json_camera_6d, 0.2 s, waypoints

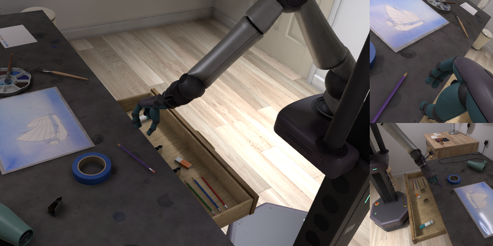R -130 16 1250, -26 84 48, -77 -48 42, 32, tips 15 23 124, 23 70 125, 7 70 125, -10 40 66, -21 39 60. Camera 1628, 11 -78 -62
{"arm": {"position": [-0.130, 0.016, 1.250], "rotation": [-0.581, 0.259, -0.772, -0.770, -0.483, 0.417], "gripper": 0.032, "thumb": [0.015, 0.023, 0.124], "index": [0.023, 0.070, 0.125], "middle": [0.007, 0.070, 0.125], "ring": [-0.010, 0.040, 0.066], "little": [-0.021, 0.039, 0.060]}}

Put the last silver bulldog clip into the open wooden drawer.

{"arm": {"position": [-0.168, 0.042, 1.201], "rotation": [-0.512, 0.199, -0.836, -0.797, -0.473, 0.376], "gripper": 0.033, "thumb": [0.015, 0.022, 0.124], "index": [0.023, 0.071, 0.125], "middle": [0.007, 0.070, 0.125], "ring": [-0.010, 0.040, 0.066], "little": [-0.021, 0.039, 0.060]}}
